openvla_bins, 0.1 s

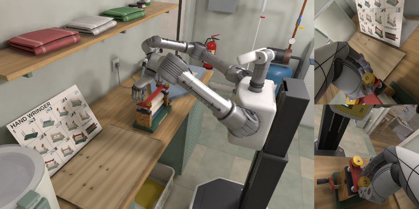R 5 -148 1497, -2 84 55, 44 50 -75, 20, tips 16 33 134, 26 70 135, 7 69 135, -11 44 69. L -100 -28 1306, -2 84 54, 70 -37 61, 20, tips 15 -32 134, 26 -67 136, 7 -68 135, -11 -43 69. Base. Camera 1747, 3 -84 -54

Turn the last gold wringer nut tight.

128 128 128 128 158 148 13 128 130 127 128 127 128 127 127 128 128 128 127 128 128 128 128 158 147 12 128 128 128 128 128 128 128 128 128 128 128 127 128 128 128
